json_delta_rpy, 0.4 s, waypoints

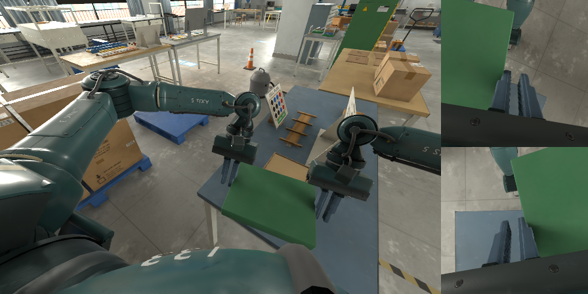R 364 -123 197, -47 0 -88, 2 100 -2, 12. L 363 119 204, -47 2 -88, 1 100 2, 12. Base. Head 23 43. Camera 106 32 583, 68 28 -68, 39 -92 0

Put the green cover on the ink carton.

{"right": {"position": {"x": 0.0, "y": 6.5, "z": 1.6}, "rotation": {"roll": 1.1, "pitch": -0.2, "yaw": -0.4}, "grip": 0.13}, "left": {"position": {"x": -0.1, "y": -7.5, "z": 0.9}, "rotation": {"roll": -1.2, "pitch": 0.0, "yaw": 0.0}, "grip": 0.13}, "base": {"forward": 8.9, "left": 10.3, "turn_left": 2.9}}
